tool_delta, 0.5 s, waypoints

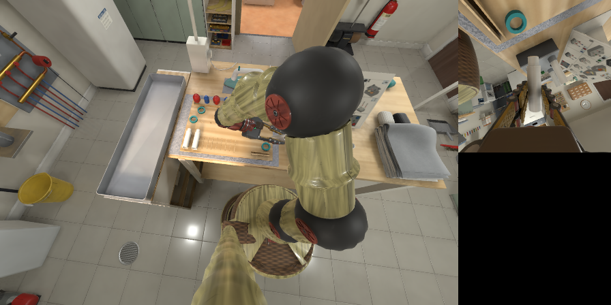R 231 619 333, 89 45 -8, 26 -35 90, 29. Base. Camera 796, 0 92 38, 100 0 0

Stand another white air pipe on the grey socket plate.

R439522599496461458471 B500500500
